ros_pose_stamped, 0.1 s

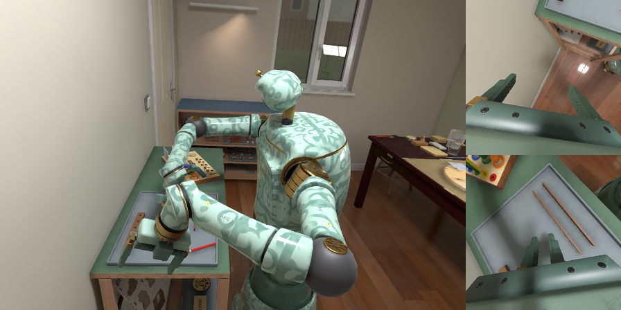R 430 -80 96, -14 -48 -87, -89 45 -11, 20. L 486 372 220, 42 -9 -90, -90 -16 -41, 105. Base. Camera 367 873 735, -11 -90 -41, -99 10 6
right_pose: {position: {x: 0.4300, y: -0.0799, z: 0.0963}, orientation: {x: 0.493, y: -0.831, z: 0.177, w: 0.188}}
right_gripper: {position: 0.0199}
left_pose: {position: {x: 0.4857, y: 0.3720, z: 0.2204}, orientation: {x: -0.737, y: 0.639, z: -0.193, w: 0.108}}
left_gripper: {position: 0.1053}
base: {forward: 0.0000, left: 0.0000, turn_left: 0.000}

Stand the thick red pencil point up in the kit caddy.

right_pose: {position: {x: 0.4185, y: -0.0377, z: 0.0870}, orientation: {x: 0.425, y: -0.871, z: 0.146, w: 0.196}}
left_pose: {position: {x: 0.4856, y: 0.3718, z: 0.2205}, orientation: {x: -0.737, y: 0.639, z: -0.193, w: 0.108}}
base: {forward: 0.0000, left: -0.0001, turn_left: 0.000}
